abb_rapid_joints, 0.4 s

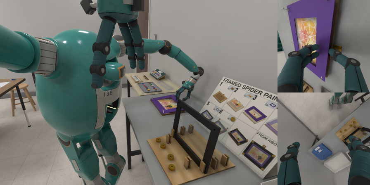R joints 96 81 -47 107 115 -116 -33, 370 -286 1195, 0 0 -100, 0 100 0, 126, tips 0 -75 146, 12 74 147, -12 74 147. L joints 77 69 -119 48 -36 82 16, 369 516 800, -40 -31 -86, 66 56 -51, 24, tips 0 22 145, 12 -20 147, -12 -20 146. Torso joints 482. Base. Camera 529 -545 1264, -39 84 -37, 91 42 -1
T_ROB_R: MoveAbsJ [95.8,80.7,-47.1,107.0,115.4,-115.6,-33.1], vmax, fine, tool0;
T_ROB_R: g_MoveTo 126.1;
T_ROB_R: Set_thumb [0.0,-74.9,145.6];
T_ROB_R: Set_index [11.5,73.7,146.7];
T_ROB_R: Set_middle [-11.5,73.7,146.7];
T_ROB_L: MoveAbsJ [76.6,68.8,-118.5,48.4,-36.4,81.6,16.0], vmax, fine, tool0;
T_ROB_L: g_MoveTo 24.5;
T_ROB_L: Set_thumb [0.0,21.5,145.2];
T_ROB_L: Set_index [11.5,-20.4,146.6];
T_ROB_L: Set_middle [-11.5,-19.6,146.4];
Set_torso [482.5];
Set_base [0.0,0.0,0.0];

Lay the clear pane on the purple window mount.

T_ROB_R: MoveAbsJ [95.3,80.6,-47.3,106.9,115.2,-115.4,-33.3], vmax, fine, tool0;
T_ROB_R: Set_index [11.5,73.6,146.8];
T_ROB_R: Set_middle [-11.5,73.6,146.8];
T_ROB_L: MoveAbsJ [85.5,75.9,-123.0,62.6,-41.5,71.2,22.7], vmax, fine, tool0;
T_ROB_L: g_MoveTo 22.1;
T_ROB_L: Set_thumb [0.0,20.7,144.8];
T_ROB_L: Set_index [11.5,-19.8,146.6];
T_ROB_L: Set_middle [-11.5,-19.1,146.3];
Set_torso [483.8];
Set_base [-0.2,0.0,0.0];
